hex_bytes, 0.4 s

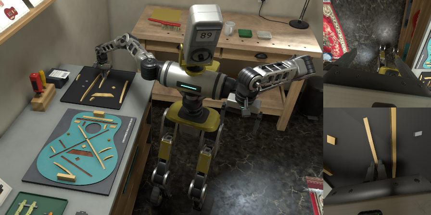R -354 1157 1713, 0 100 0, -98 0 18, 7. L 300 756 822, 0 100 0, -92 0 39, 110. Base. Camera 1181, 2 64 77, 100 -3 0

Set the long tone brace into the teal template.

8AE80E65C8007FE7A9FFF800800800800800800000800800800
